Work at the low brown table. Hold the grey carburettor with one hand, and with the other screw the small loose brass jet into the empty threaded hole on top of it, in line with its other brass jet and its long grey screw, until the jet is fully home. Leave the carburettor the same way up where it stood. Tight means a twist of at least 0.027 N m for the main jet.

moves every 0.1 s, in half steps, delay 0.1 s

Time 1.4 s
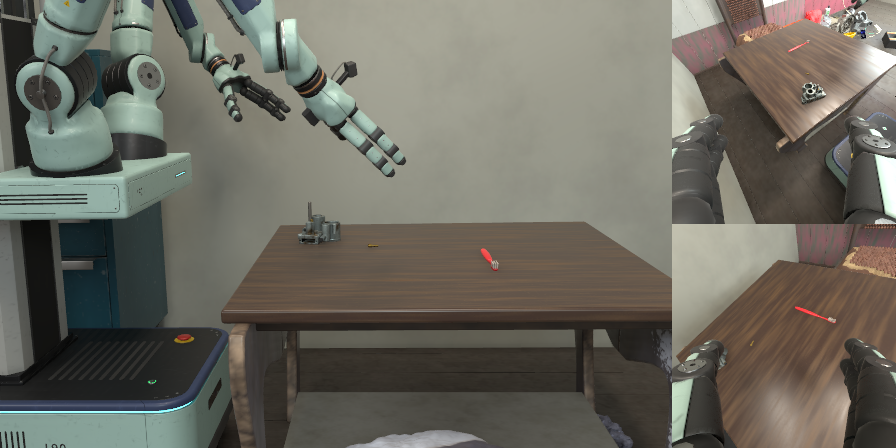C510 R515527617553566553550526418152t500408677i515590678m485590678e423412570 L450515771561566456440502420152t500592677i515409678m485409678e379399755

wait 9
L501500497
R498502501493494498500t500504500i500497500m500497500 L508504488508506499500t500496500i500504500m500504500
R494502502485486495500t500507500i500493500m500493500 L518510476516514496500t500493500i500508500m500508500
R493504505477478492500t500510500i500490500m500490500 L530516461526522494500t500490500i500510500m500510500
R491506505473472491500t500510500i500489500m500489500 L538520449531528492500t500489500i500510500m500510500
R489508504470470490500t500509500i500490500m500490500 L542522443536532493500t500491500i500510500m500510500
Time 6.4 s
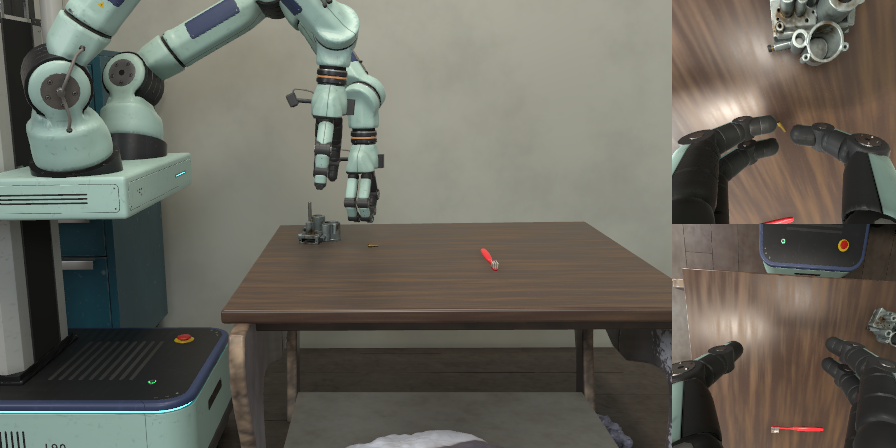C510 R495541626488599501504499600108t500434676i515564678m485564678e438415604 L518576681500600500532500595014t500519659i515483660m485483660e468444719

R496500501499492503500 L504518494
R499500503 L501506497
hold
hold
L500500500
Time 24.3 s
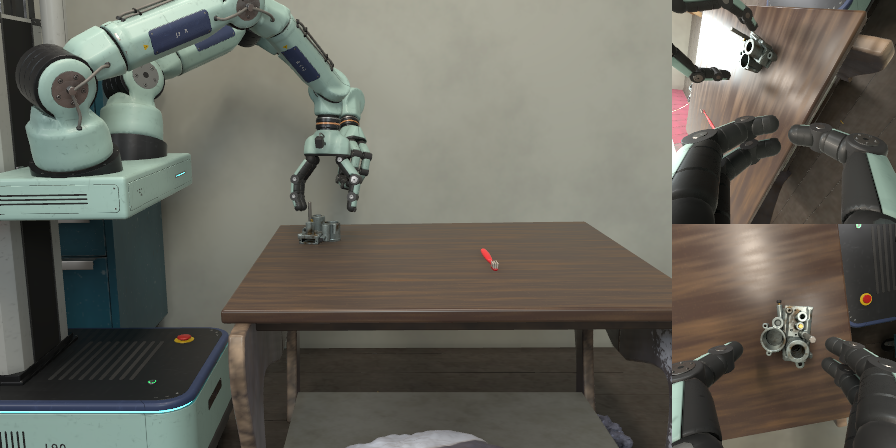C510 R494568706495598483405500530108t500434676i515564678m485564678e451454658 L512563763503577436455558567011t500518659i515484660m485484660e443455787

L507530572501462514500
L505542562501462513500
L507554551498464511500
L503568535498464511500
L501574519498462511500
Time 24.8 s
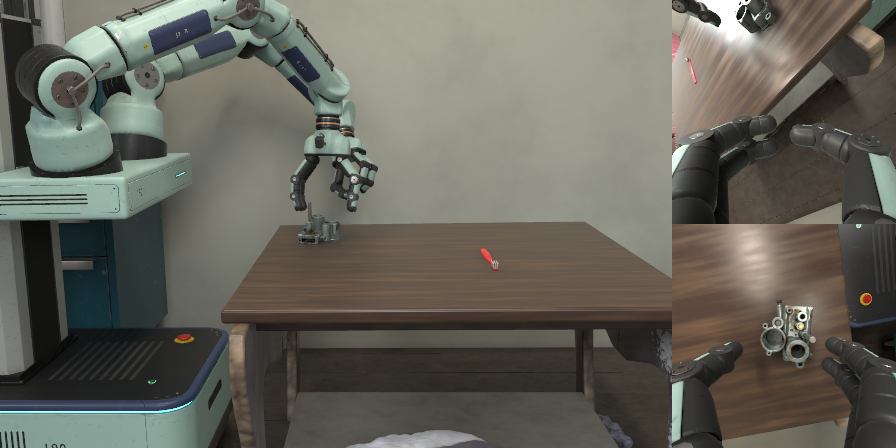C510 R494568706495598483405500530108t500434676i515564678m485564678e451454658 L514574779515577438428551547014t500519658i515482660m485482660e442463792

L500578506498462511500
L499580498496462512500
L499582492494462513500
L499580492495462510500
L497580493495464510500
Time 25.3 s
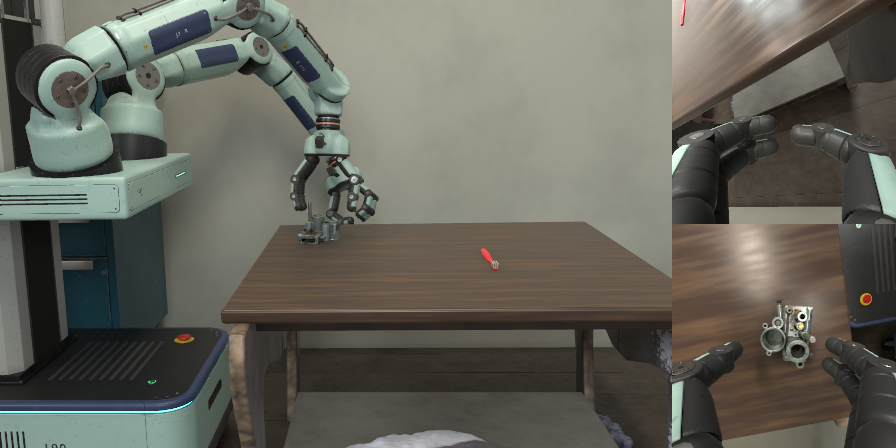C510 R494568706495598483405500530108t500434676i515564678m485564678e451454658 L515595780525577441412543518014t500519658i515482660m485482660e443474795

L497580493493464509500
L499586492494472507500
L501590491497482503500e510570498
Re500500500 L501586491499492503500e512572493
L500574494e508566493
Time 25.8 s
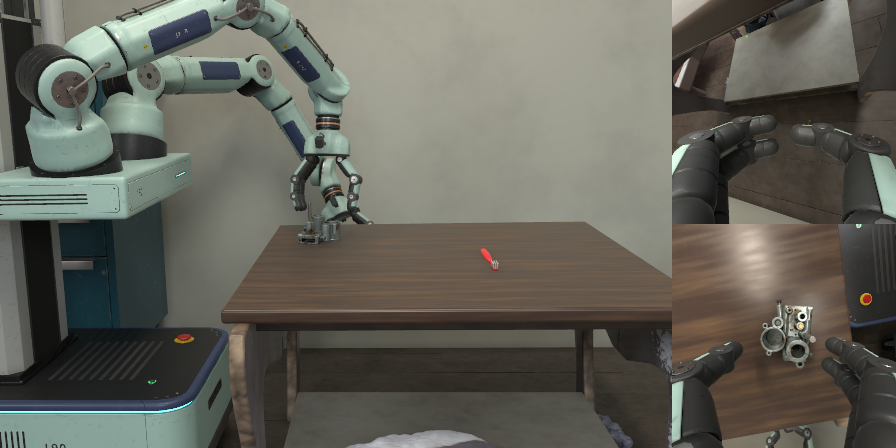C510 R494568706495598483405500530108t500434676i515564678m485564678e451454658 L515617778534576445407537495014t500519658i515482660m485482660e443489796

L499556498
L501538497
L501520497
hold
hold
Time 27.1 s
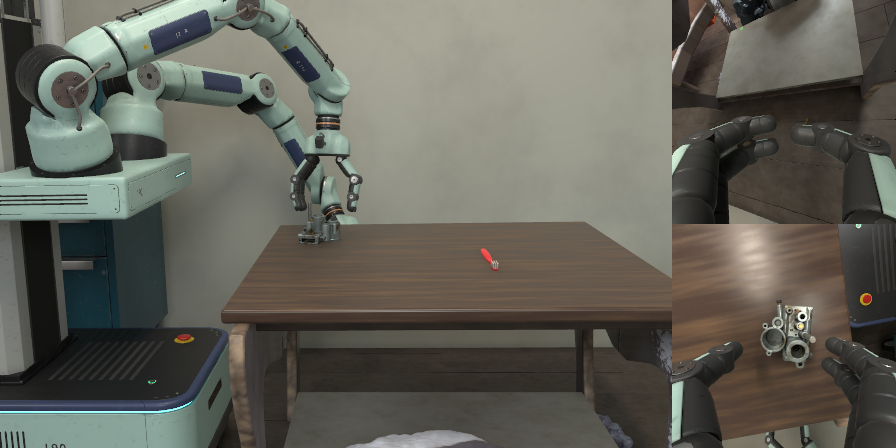C510 R494568706495598483405500530108t500434676i515564678m485564678e451454658 L515628777534576445407537494014t500519658i515482660m485482660e445502794

Re494504500 L500514500e499512503
R500498500e493508498 L500518500e499516503
Re494508496 L500520500e500518500
Re494510496 L500524500e500524500
Re493512494 L500526500e500526500
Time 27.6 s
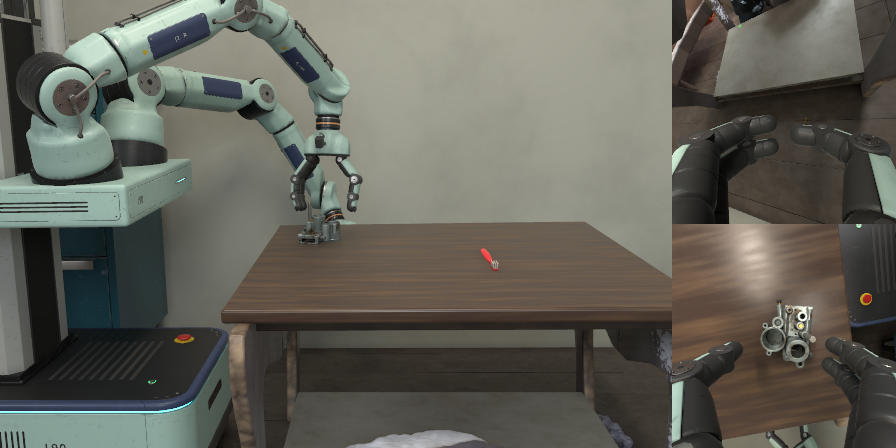C510 R494568706495598483405500530108t500434676i515564678m485564678e449455658 L515632777534576445407537494014t500519658i515482660m485482660e445506795

Re493516494 L500532500e500530500
R500498500e493516494 L500534500e500532500
Re492518495 L500536500e500534500
Re492520495 L500538500e498538501
Re492522495 L500542500e498540501
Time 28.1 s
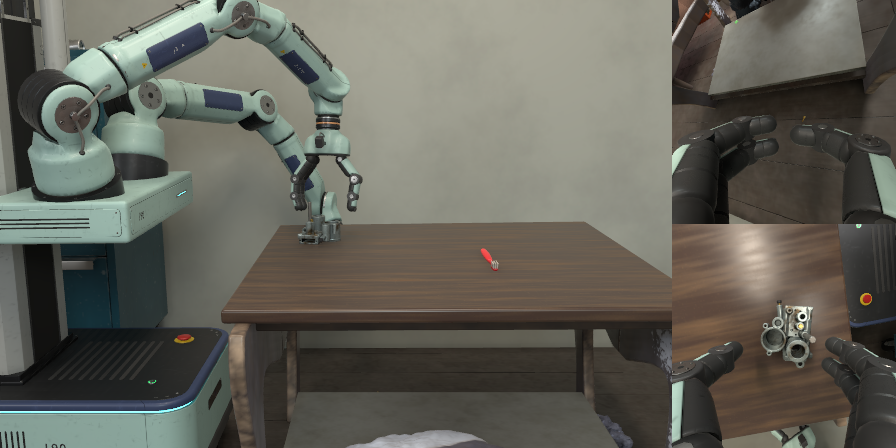C510 R494568706495598483405500530108t500434676i515564678m485564678e448459656 L515641777534576445407537494014t500519658i515482660m485482660e445515794

Re492522495 L500542500e500540500
Re490524495 L500544500e500542500
Re490524495 L500546500e500544500
Re492526495 L500546500e500546500
Re492526495 L500548500e500546500
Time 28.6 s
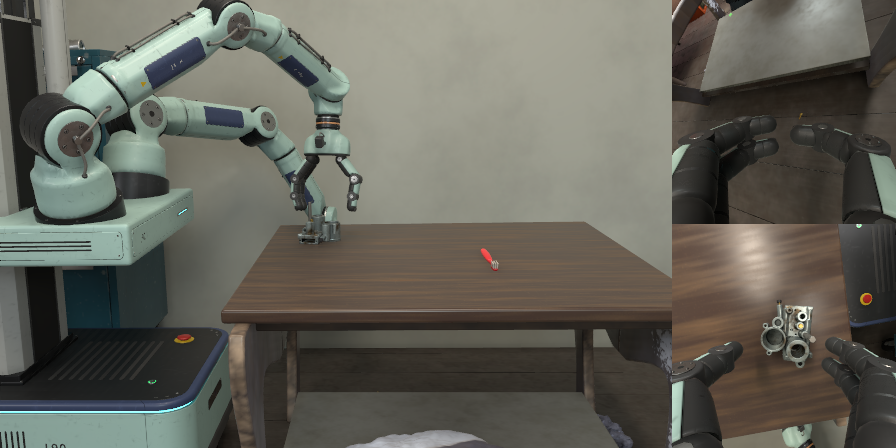C510 R494568706495598483405500530108t500434676i515564678m485564678e445465655 L515652777534576445407537494014t500519658i515482660m485482660e445526794

Re490526495 L500546500e500544500
Re490528497 L500544500e500542500
Re490528497 L500542500e498542501
Re490528497 L500540500e498540501
Re490528497 L500540500e500540500
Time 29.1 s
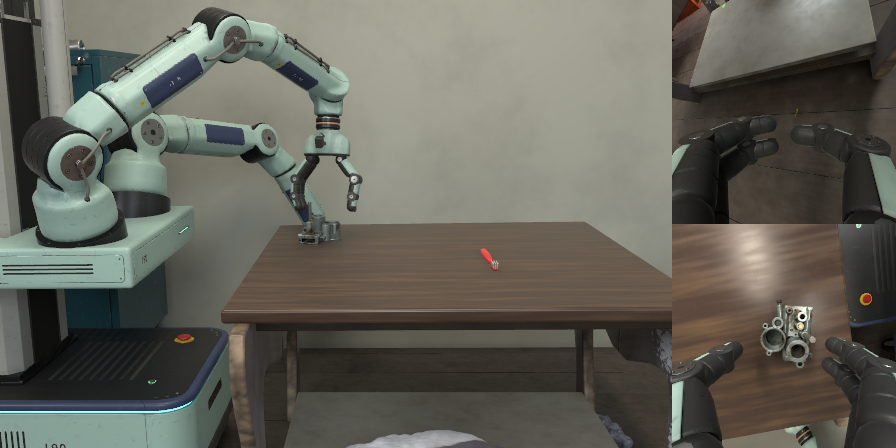C510 R494568706495598483405500530108t500434676i515564678m485564678e443471654 L515664777534576445407537494014t500519658i515482660m485482660e445538794

Re492530497 L500540500e500540500
Re492530497 L500542500e500540500
Re491530499 L500542500e500540500
Re491532499 L500542500e500540500
Re491534499 L500540500e500538500
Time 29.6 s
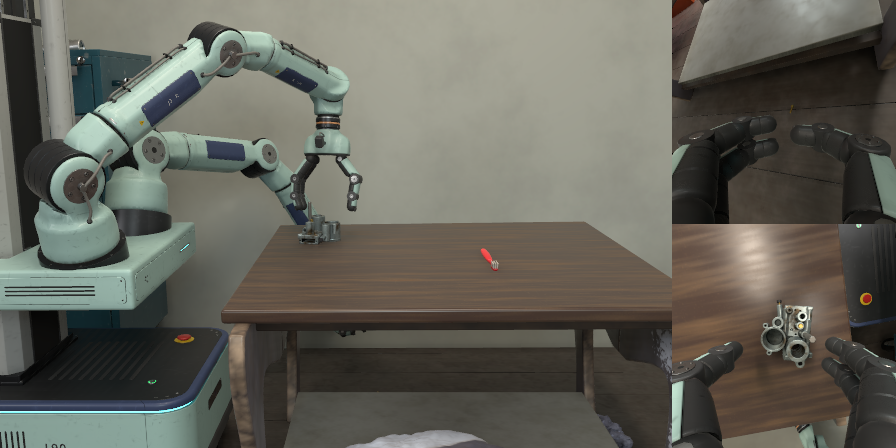C510 R494568706495599484405500530108t500434676i515564678m485564678e441479653 L515675777534576445407537494014t500519658i515482660m485482660e445549794

Re491534499 L500536500e499536503
Re492534501 L500534500e499532503
R500500500e492534501 L500532500e499530503
Re494530500 L500530500e501528502
Re496526501 L500524500e500524500
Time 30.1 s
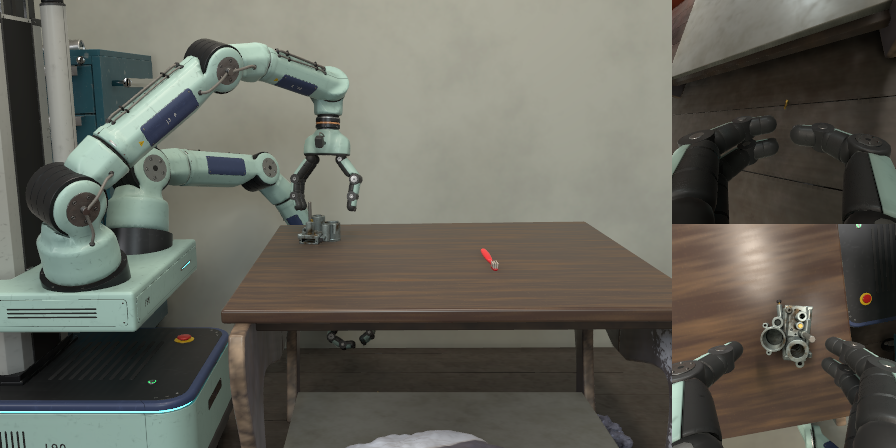C510 R494568706495599484405500530108t500434676i515564678m485564678e438487653 L515685777534576445407537494014t500519658i515482660m485482660e445558795

R499502498e496522501 L500522500e500522500
Re496518501 L500520500
L500516500
Re499510503 L500512500e500510500
R500502500 L500510500
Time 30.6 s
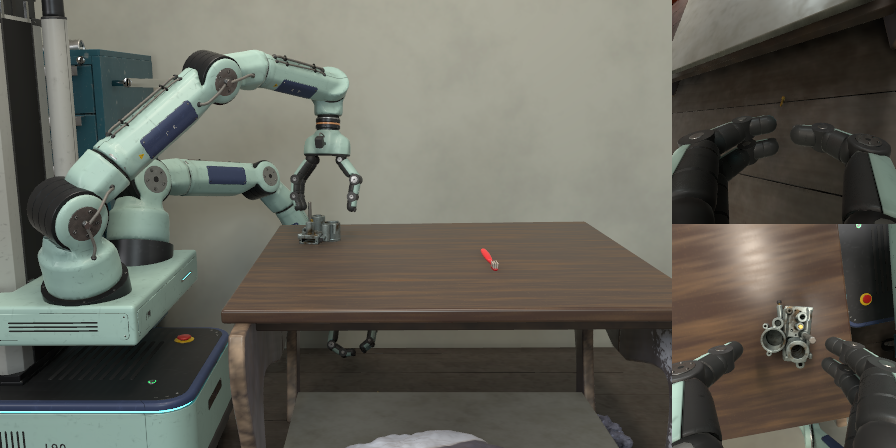C510 R494568706495598483405500530108t500434676i515564678m485564678e438492653 L515690777534576445407537494014t500519658i515482660m485482660e445564795

hold
hold
hold
hold
R500500500 Le490504508
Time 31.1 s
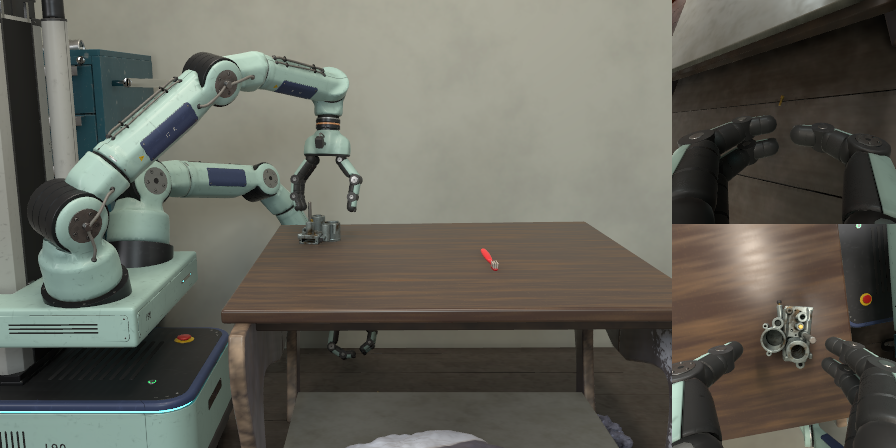C510 R494568706495598483405500530108t500434676i515564678m485564678e437493653 L515691777534576445407537494014t500519658i515482660m485482660e445565794

Le482506514
Le475510518
Le475514518
Le474514516
Le472516517
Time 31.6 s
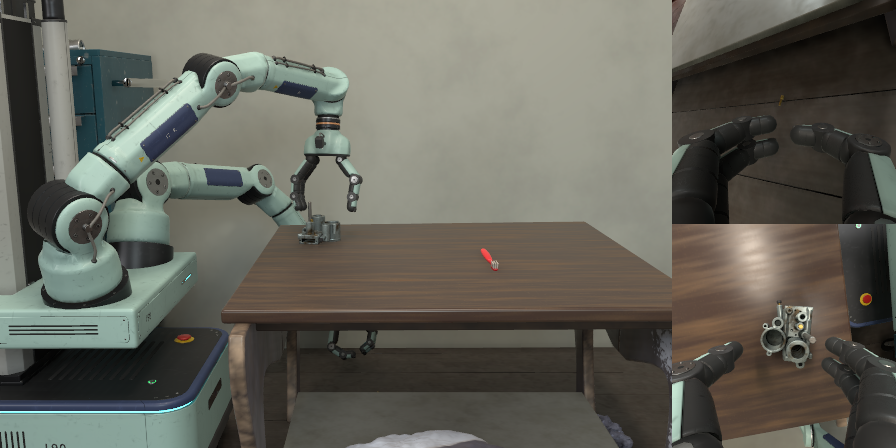C510 R494568706495598483405500530108t500434676i515564678m485564678e437494653 L515691777534577445407537494014t500519658i515482660m485482660e441567798

Le470518518
Le470518516
Le473516513
Le475518512
Le477522511
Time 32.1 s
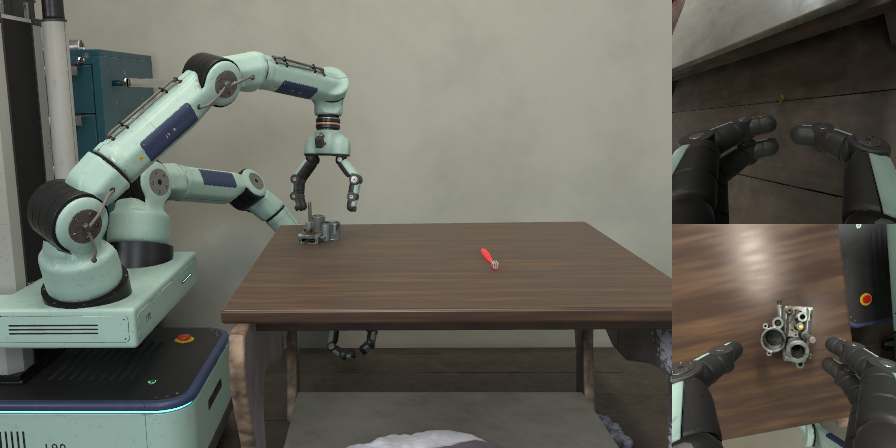C510 R494568706495598483405500530108t500434676i515564678m485564678e437493653 L515691777534577445407537494014t500519658i515482660m485482660e434571802

Le474520510
Le476522509
Le473522508
Le475524508
Le472524506
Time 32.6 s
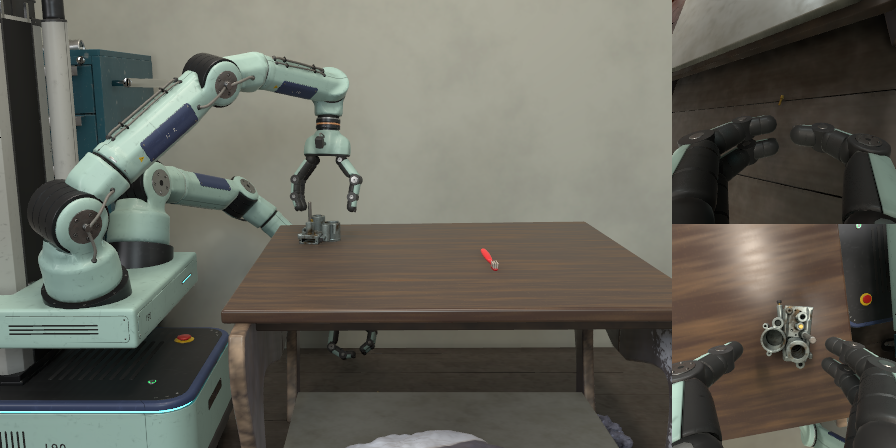C510 R494568706495598483405500530108t500434676i515564678m485564678e437493653 L515691777534576445407537494014t500519658i515482660m485482660e426578805

L499500498e474526506
Le474526504
Le475528503
Le475530501
Le478530500
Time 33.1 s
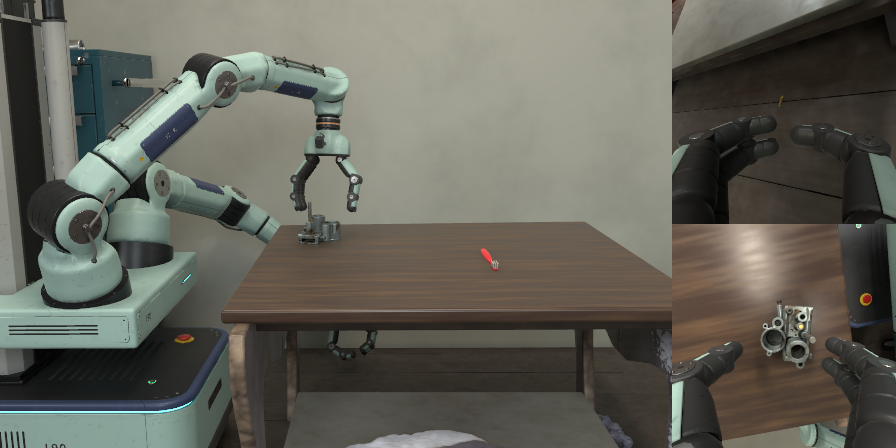C510 R494568706495598483405500530108t500434676i515564678m485564678e437494653 L515691777534576445407537494014t500519658i515482660m485482660e421584806

Le478530498
Le480530497
Le479534495
Le478536493
hold
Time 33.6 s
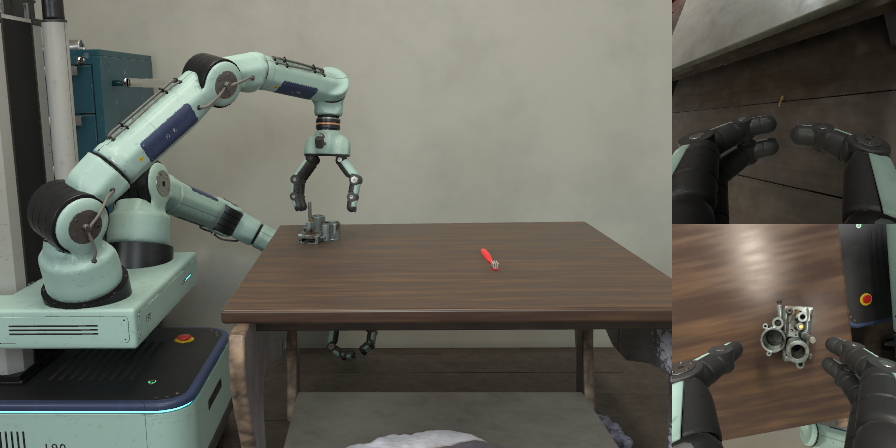C510 R494568706495598483405500530108t500434676i515564678m485564678e437494653 L515691777534576445407537494014t500519658i515482660m485482660e416592805

Le490514497
hold
hold
hold
Lt500498503i500503501m500503501
hold
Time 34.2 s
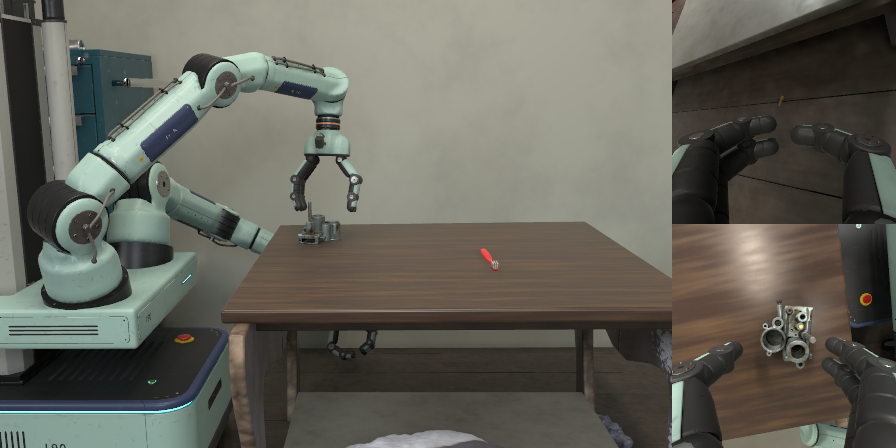C510 R494568706495598483405500530108t500434676i515564678m485564678e437494653 L515691777534576445407537494014t500519658i515482660m485482660e414596805

Lt500498503
Lt500498503i500503501m500503501
Lt500498503i500503501m500503501
Lt500498503
Lt500498503i500503501m500503501
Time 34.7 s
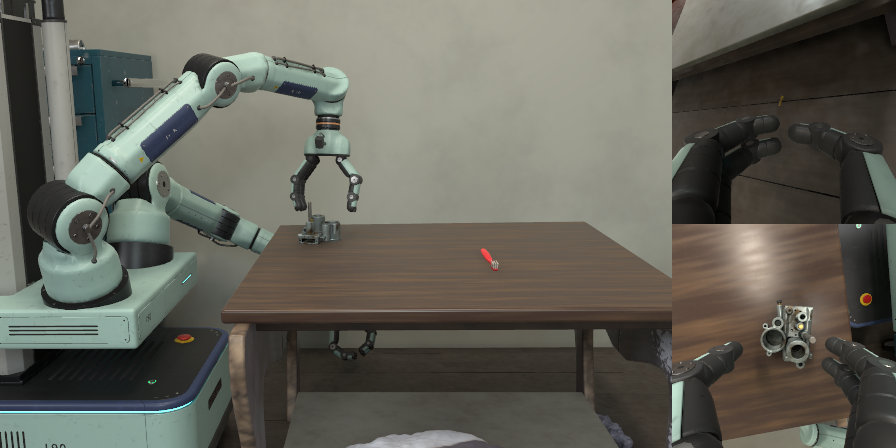C510 R494568706495598483405500530108t500434676i515564678m485564678e437494653 L515691777534576445407537494007t500516663i515486662m485486662e414596805

Lt500498503i500503501m500503501
Lt500498503
Lt500497502i500503501m500503501
Lt500496501i500503501m500503501
Lt500495500
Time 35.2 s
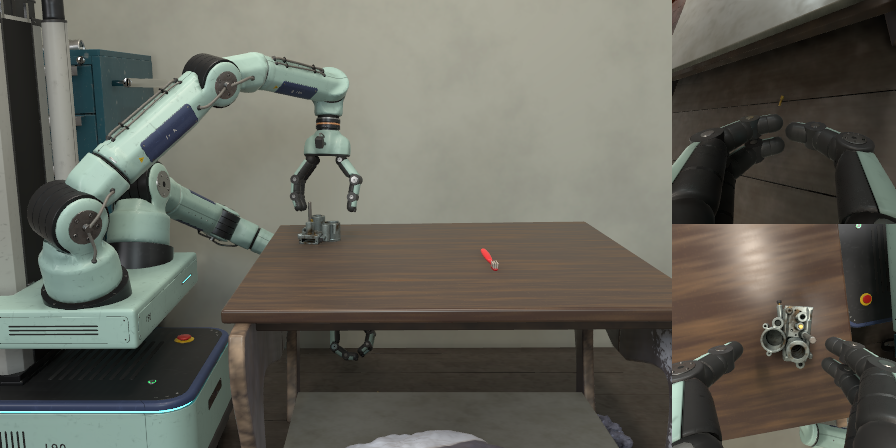C510 R494568706495598483405500530108t500434676i515564678m485564678e437494653 L515691777534576445407537494000t500513668i515490663m485490663e414596805

Lt500494499i500503501m500503501
Lt500500502i500498503m500498503
Lt500521511i500482512m500482512
Lt500549515i500449518m500449518
Lt500569509i500430513m500430513
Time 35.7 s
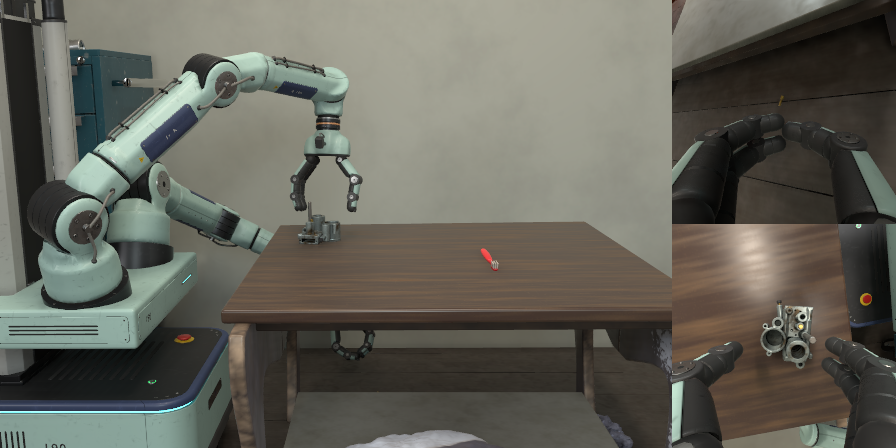C510 R494568706495598483405500530108t500434676i515564678m485564678e437494653 L515691777534576445407537494001t500512671i515488668m485488668e414596805

Lt500562499i500441503m500441503
Lt500539494
Lt500519494i500482495m500482495
Lt500507498
Lt500503499
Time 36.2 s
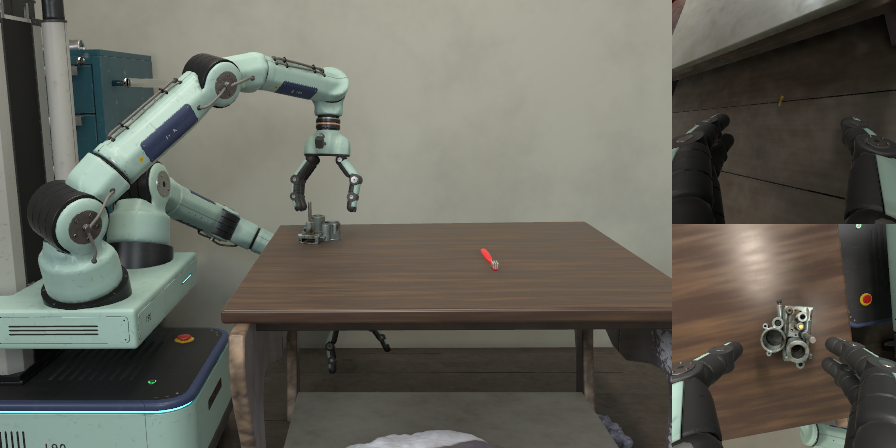C510 R494568706495598483405500530108t500434676i515564678m485564678e437494653 L515691777534576445407537494151t500589677i515416680m485416680e414596805

Lt500495501i500501500m500501500
L501500497t500488500i500506500m500506500
L502502495t500488500i500509500m500509500
L503504492502502499500t500490499i500510500m500510500
L505504490t500493499i500510499m500510499
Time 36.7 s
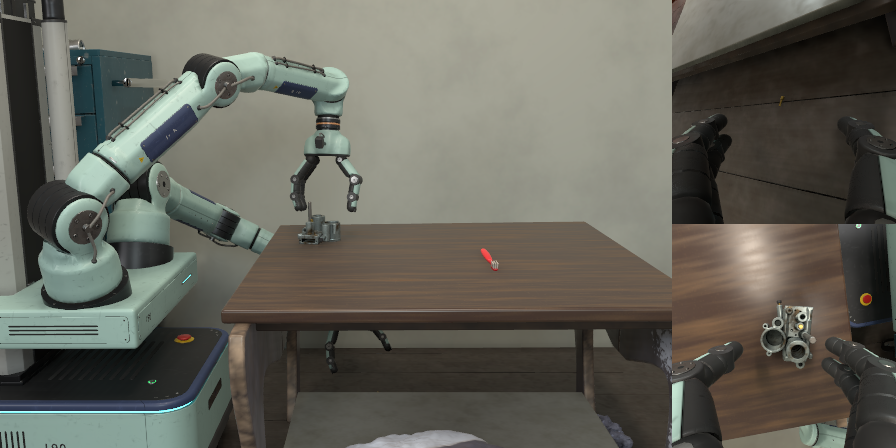C510 R494568706495598483405500530108t500434676i515564678m485564678e437494653 L515691777534576445407537494142t500581677i515417678m485417678e414596804

L506504487t500494500i500511500m500511500
L506504487503502501500t500495500i500511500m500511500
L506504489t500495500i500511500m500511500
L506502489t500494500i500511500m500511500
L504504488500502500500t500493500i500512500m500512500
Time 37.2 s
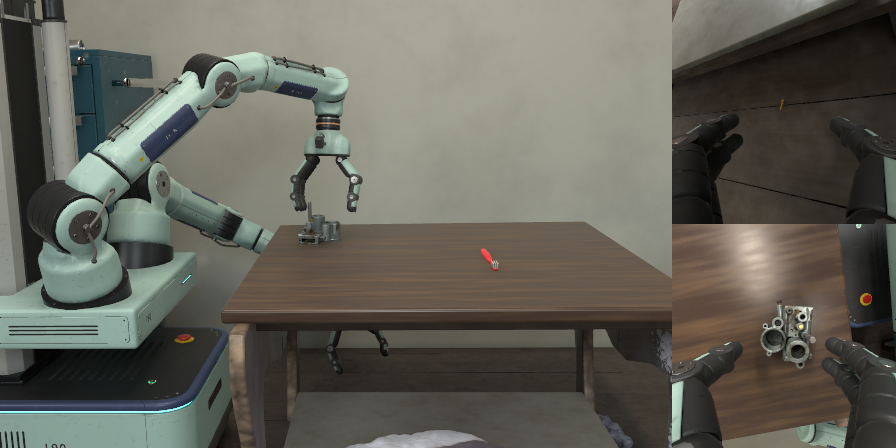C510 R494568706495598483405500530108t500434676i515564678m485564678e437494653 L516692774533577446407537497116t500572677i515433678m485433678e416596804

L506504487t500493500i500512500m500512500
L506504487502502499500t500492500i500512500m500512500
L506504487t500492500i500512500m500512500
L505504490503502501500t500491500i500512500m500512500
L505504490t500491500i500512500m500512500
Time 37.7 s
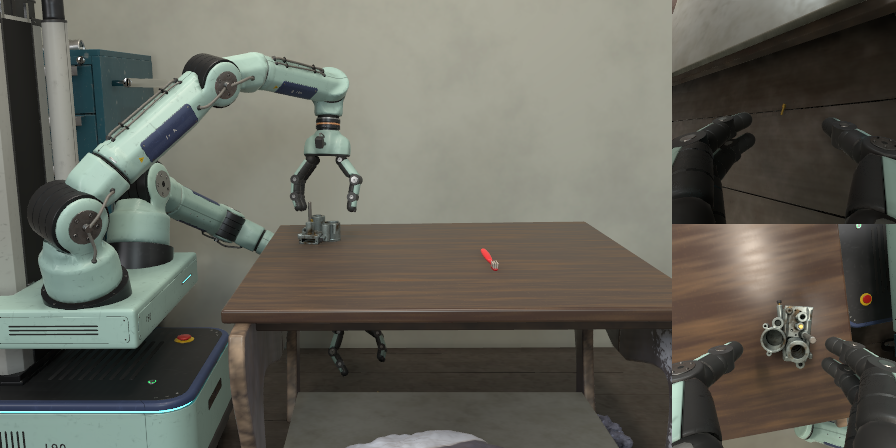C510 R494568706495598483405500530108t500434676i515564678m485564678e437494653 L518694770532578446407537498085t500560677i515452678m485452678e418596802

L506504489502502499500t500491500i500512500m500512500
L506504487502502499500t500491500i500512500m500512500
L506504487t500490500i500512500m500512500
L506504487502502499500t500489500i500512500m500512500
L506504487t500488500i500512500m500512500
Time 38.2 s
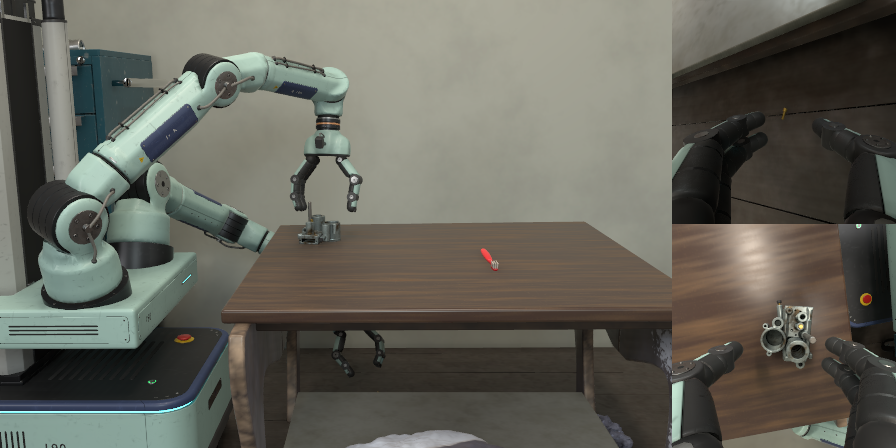C510 R494568706495598483405500530108t500434676i515564678m485564678e437494653 L519695767531579447407537500053t500546677i515470678m485470678e421596801

L506504487501502502500t500488500i500512500m500512500
L504504488501502502500t500488500i500512500m500512500
L506504487t500488500i500506500m500506500
L506504487502502499500t500489500i500505500m500505500
L506504487t500489500
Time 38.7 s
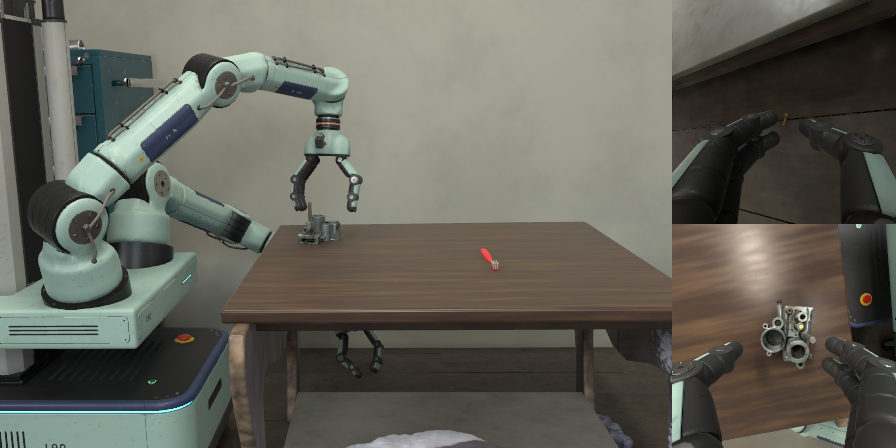C510 R494568706495598483405500530108t500434676i515564678m485564678e437494653 L520696764530579447407536502022t500529677i515484678m485484678e423597800

L505504490502502499500t500494500
L506506489502502499500t500494500
L506506487503502501500t500498499i500501499m500501499
L506506487501502502500t500495498i500503499m500503499
L505506490500502500500t500497500i500499500m500499500
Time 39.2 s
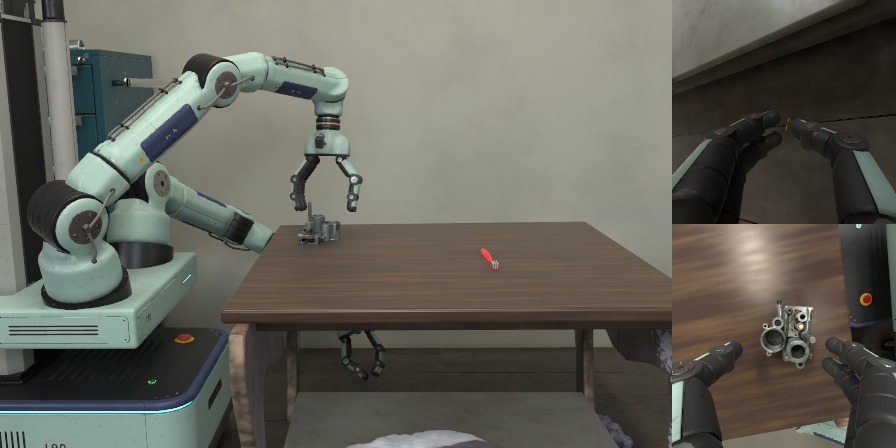C510 R494568706495598483405500530108t500434676i515564678m485564678e437494653 L522698761529580447407536504009t500518677i515487678m485487678e425597799

L505508490502502499500i500499500m500499500
L505508490502502499500
L505506490
L501508491501502502500
L502506493503502501500
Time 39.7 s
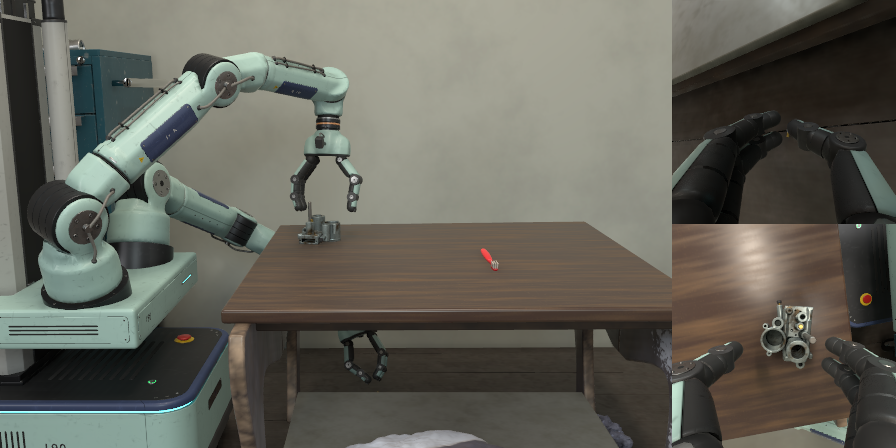C510 R494568706495598483405500530108t500434676i515564678m485564678e437494653 L523700758528580447407536506006t500515677i515487678m485487678e428598796

L502504495
L503502497
hold
hold
hold
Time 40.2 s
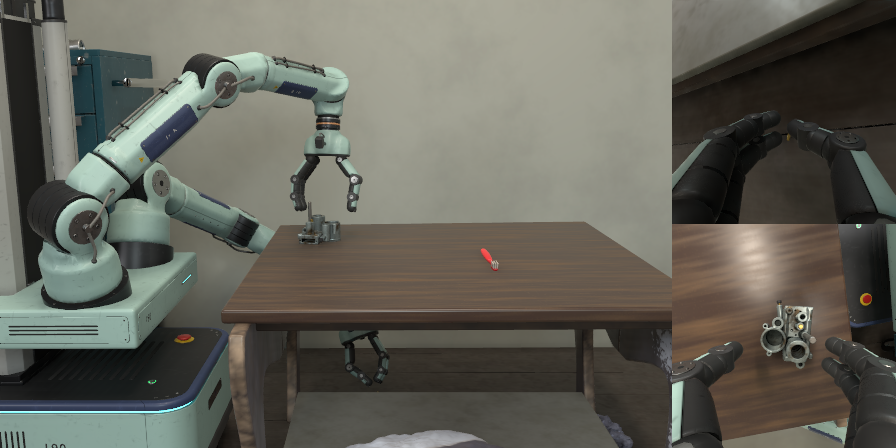C510 R494568706495598483405500530108t500434676i515564678m485564678e437494653 L523701757527581448407536508006t500515677i515487678m485487678e429598796

L502502499498500501500
L504506499497498503500
L507508497498496505500
L507508495497494508500
L505510496
L501512497
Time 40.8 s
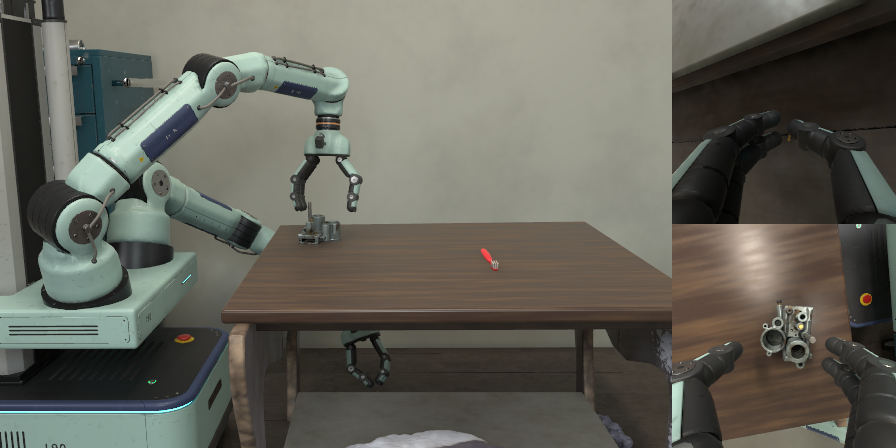C510 R494568706495598483405500530108t500434676i515564678m485564678e437494653 L524702756525581447406533505006t500515677i515487678m485487678e431599793

L500512500e501514491
L500510500e501514491
L500512500
L500510500
L501508502
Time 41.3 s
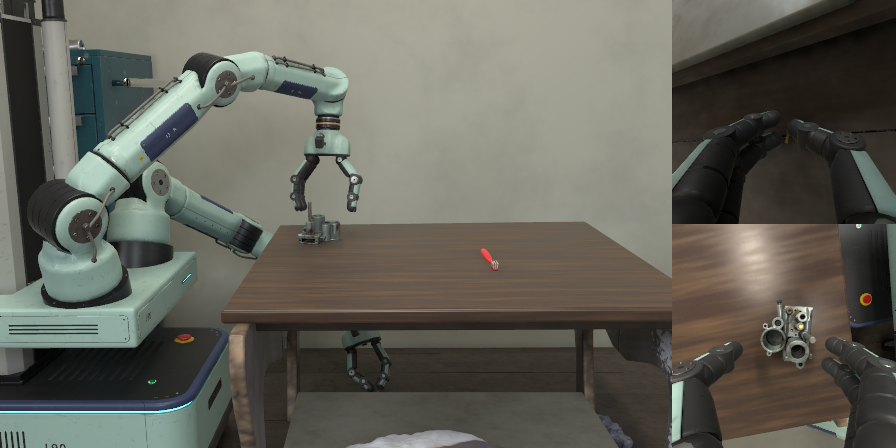C510 R494568706495598483405500530108t500434676i515564678m485564678e437493653 L525705756525581447405532504006t500515677i515487678m485487678e432602791

L501506502
L500506500
L499504498
L499504498
L500504500
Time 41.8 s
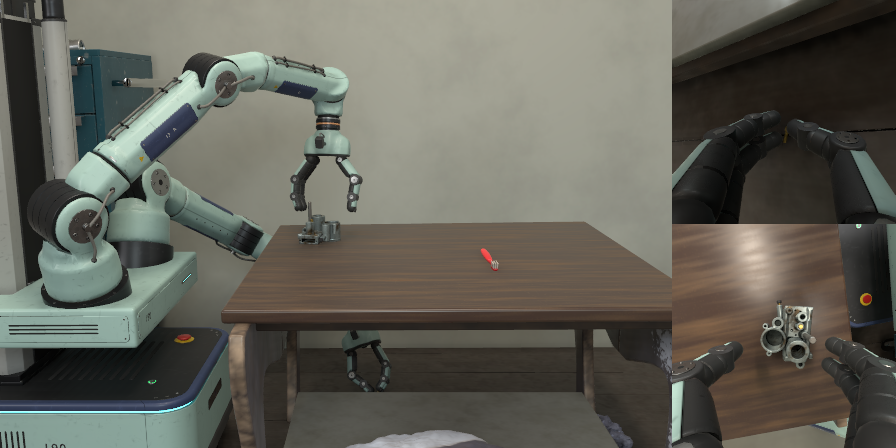C510 R494568706495598483405500530108t500434676i515564678m485564678e437493653 L525707756525581447405532504006t500515677i515487678m485487678e432603790

L500500500
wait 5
Lt500499499
Lt500495500i500504500m500504500
hold
Lt500496500i500504500m500504500
Lt500497500i500505500m500505500
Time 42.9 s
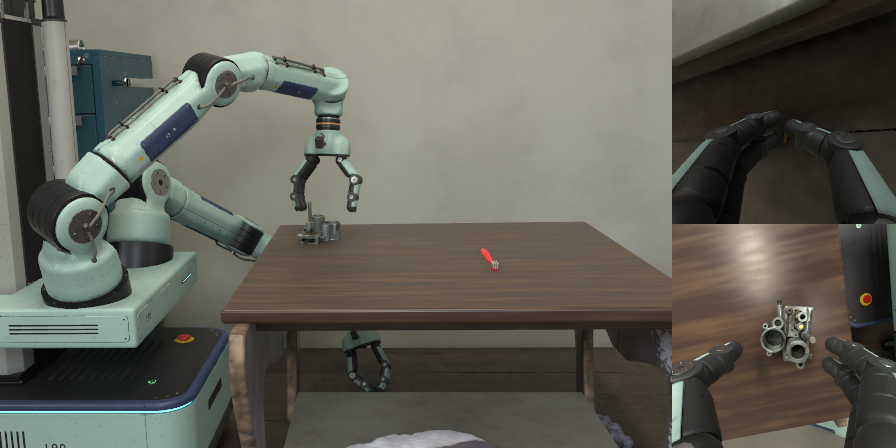C510 R494568706495598483405500530108t500434676i515564678m485564678e437493653 L525707756525581447405532504000t500511677i515489678m485489678e432603790

Lt500497499i500502500m500502500
Lt500494498i500504499m500504499
hold
L500502500t500498499i500501499m500502499
hold
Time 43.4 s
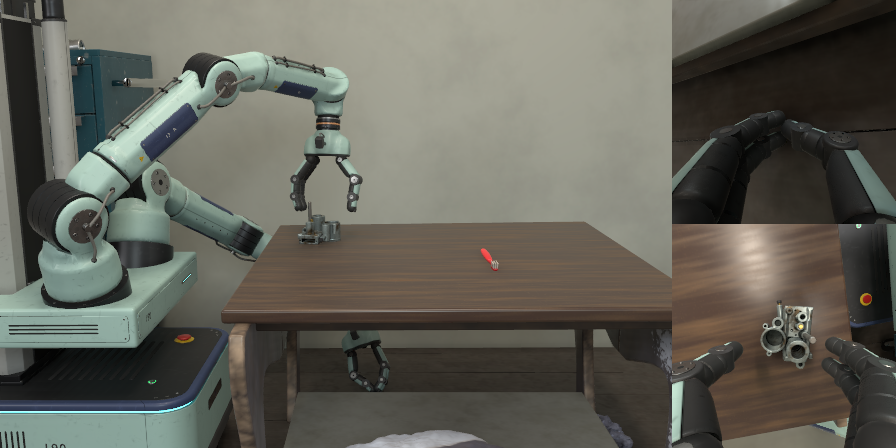C510 R494568706495598483405500530108t500434676i515564678m485564678e437493653 L525707756525581447405532504000t500507676i515493678m485493678e432603790

hold
L500500500i500501500
Lt500498500
hold
hold
Lt500498499i500502499
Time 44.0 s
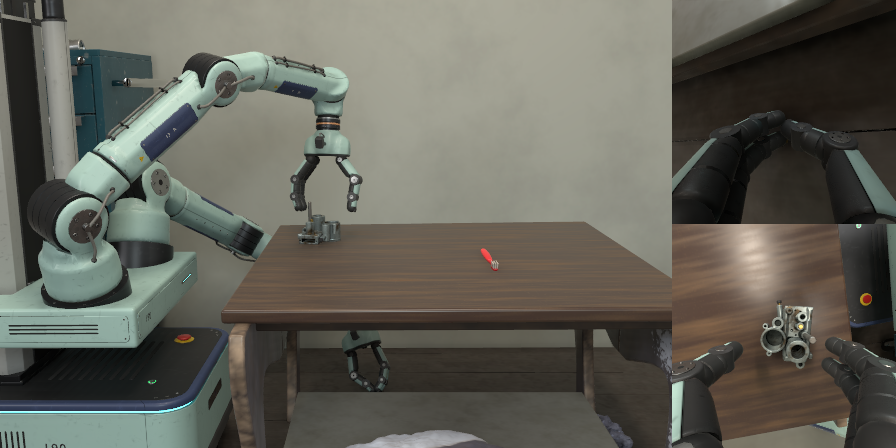C510 R494568706495598483405500530108t500434676i515564678m485564678e437493653 L525707756525581447405532504000t500507676i515492678m485493678e432603790

L500498500t500499499
L500496500t500503500i500498500m500497500
L500492500t500509500i500492500m500492500
L500492500t500512501i500490501m500490501
L500492500
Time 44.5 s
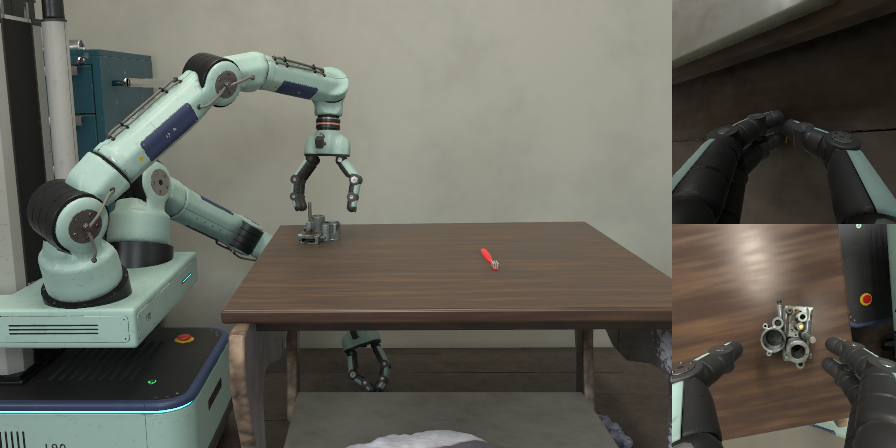C510 R494568706495598483405500530108t500434676i515564678m485564678e437493653 L525706756525581447405532504000t500512676i515489678m485489677e432603790

hold
Li500498500
Lm500499500
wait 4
L501500497500502500500t500496500i500503500m500503500
L502498493501508502500t500498499i500501499m500502499
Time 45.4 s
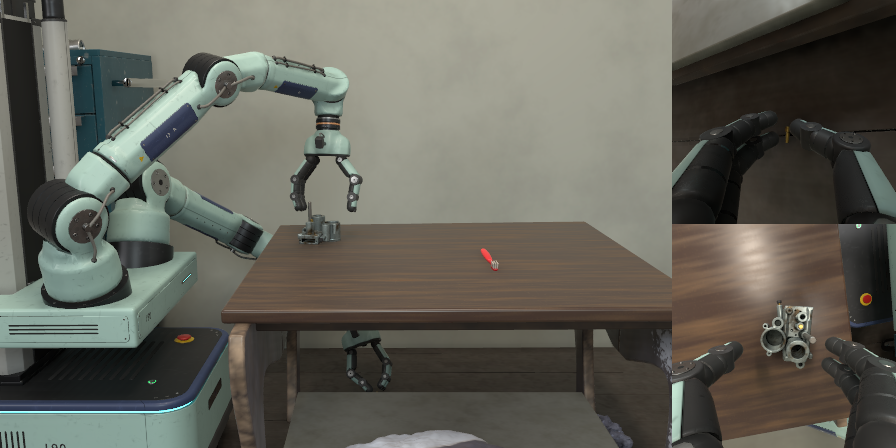C510 R494568706495598483405500530108t500434676i515564678m485564678e437493653 L525706756525581447405532504014t500519677i515482678m485482678e432602791

L502498489503514501500t500495498i500504499m500504499
L504498488503514501500t500498500i500502500m500502500
L502502495503508501500t500499500i500501500m500501500
L501502497501504502500t500497499i500502499m500502499
L498504501t500500501i500501500m500501500
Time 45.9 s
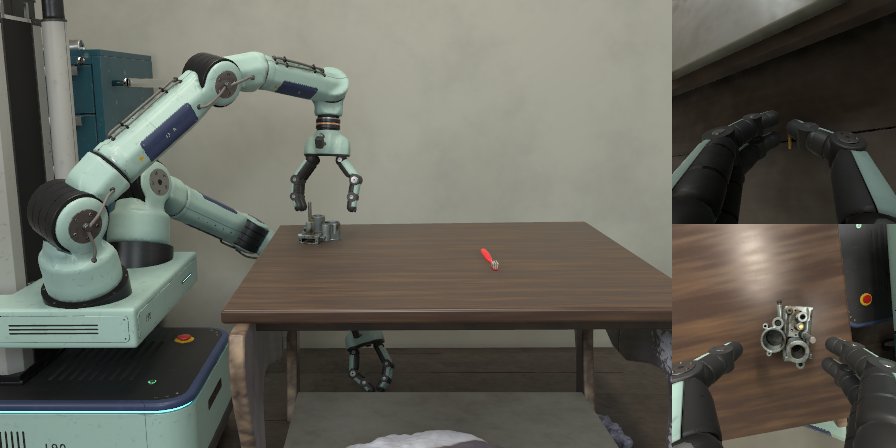C510 R494568706495598483405500530108t500434676i515564678m485564678e437493653 L525706754519582446406531513007t500515676i515486678m485486678e436601788

L500504500t500499500m500501500
L500504500t500497499i500502499m500502499
L500504500t500501500i500500501m500500501
L500504500t500501501i500500501
L499504498t500502501
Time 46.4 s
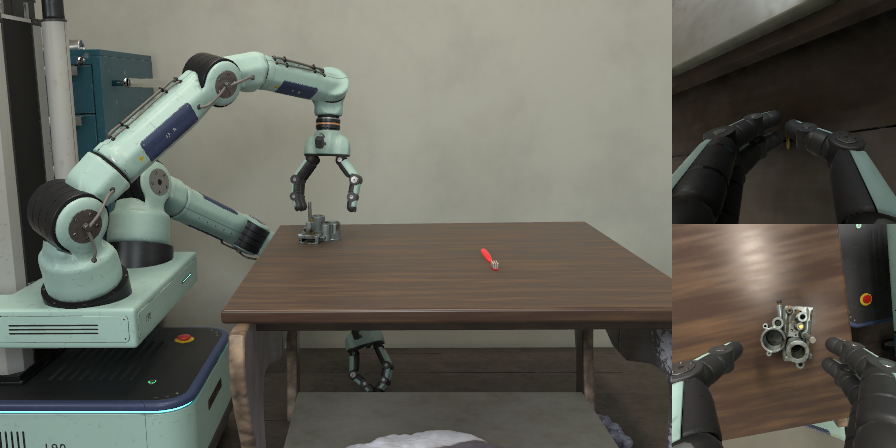C510 R494568706495598483405500530108t500434676i515564678m485564678e437493653 L525707754519582446406530513005t500514676i515487678m485487678e437602787

L500504500
L500506500
hold
L500500500
hold
Lt500501501
hold
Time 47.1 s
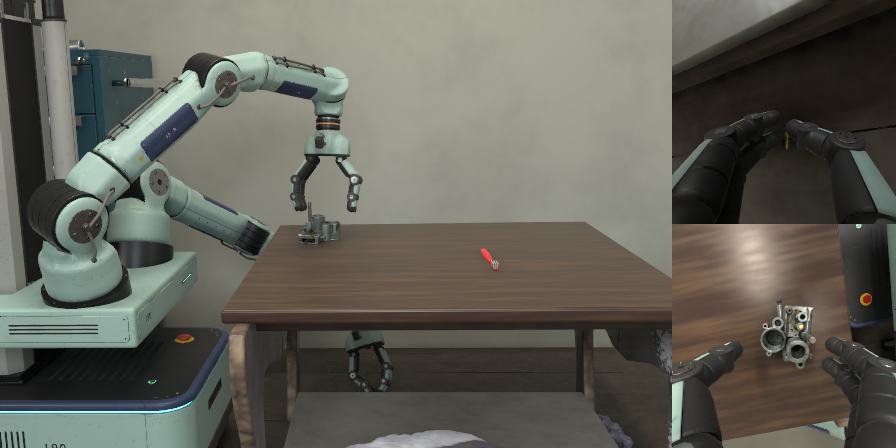C510 R494568706495598483405500530108t500434676i515564678m485564678e437493653 L525707754519582446406530513005t500514676i515486678m485486679e437602787

Lt500502501
hold
Lt500498500i500504499m500504499
Lt500495500i500506499m500506499
Li500506500
Lt500499500i500501500m500501500
Lt500497499i500502499m500503499
L500502500t500496499i500503499m500504499
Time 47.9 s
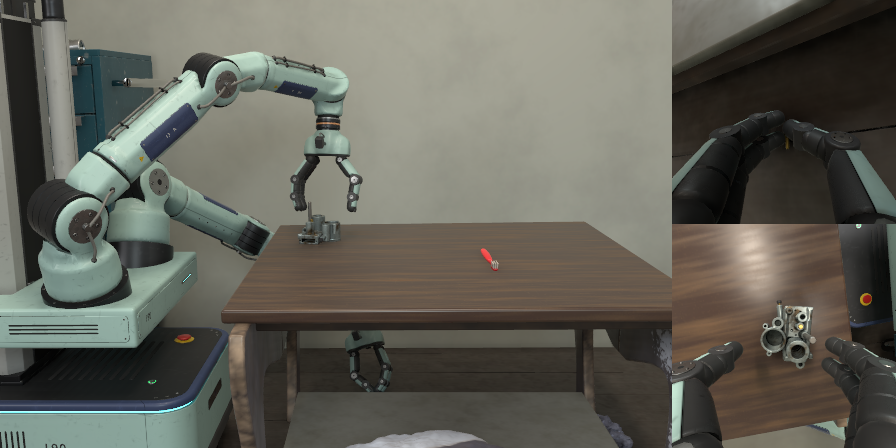C510 R494568706495598483405500530108t500434676i515564678m485564678e437493653 L525707754519582446406530513000t500510677i515492678m485490678e437602787

Lt500497499i500502499m500503499
L500504500m500503499
Lt500498499i500502499m500504499
Lt500497499
Li500503500m500505499
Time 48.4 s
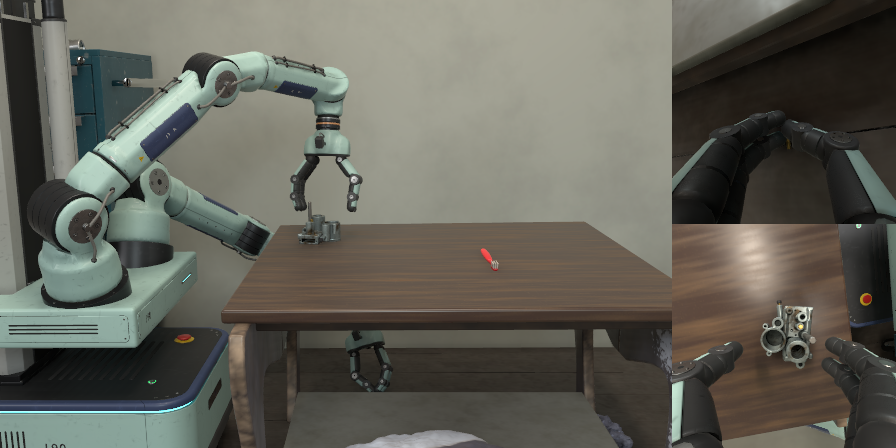C510 R494568706495598483405500530108t500434676i515564678m485564678e437493653 L525707754519582446406531513000t500507676i515493677m485492678e437603787

Lt500496498i500503499
Lt500496498i500504499m500505498
Lm500506498
hold
hold
L497500499t500498499i500502499m500503499
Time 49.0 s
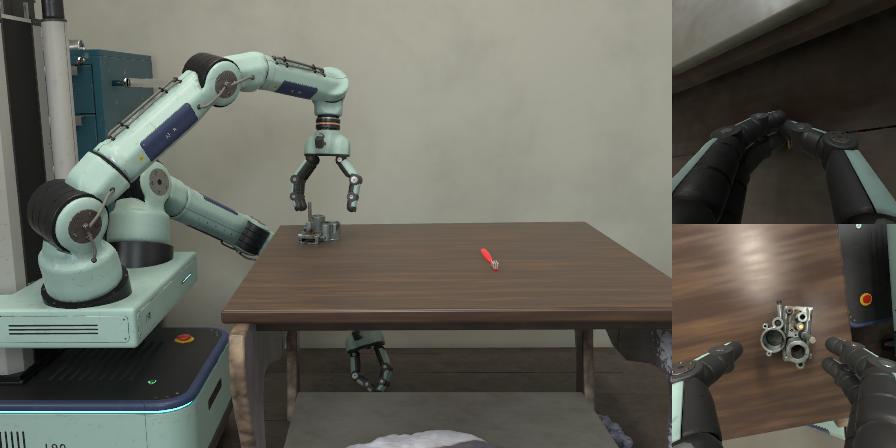C510 R494568706495598483405500530108t500434676i515564678m485564678e437493653 L525707754519582446406531513000t500506675i515494677m485492678e437603787

L497496499500500500500t500503500i500497500m500499499
L496496500505500485500t500507501i500494500m500495500
L496494500509500473500t500507501i500494501
L494496500506498476500
L497498499
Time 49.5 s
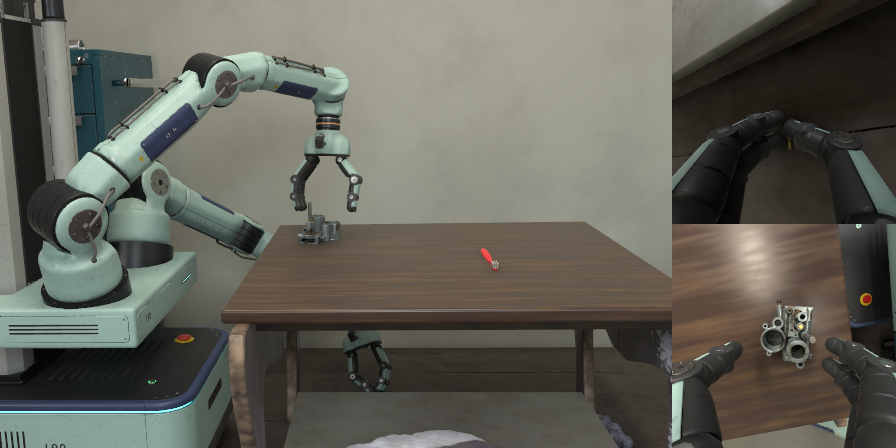C510 R494568706495598483405500530108t500434676i515564678m485564678e437493653 L525707754527582449409539514000t500512676i515489677m485489677e431602791

L500502500
L502502499500500500500
L500502500
hold
hold
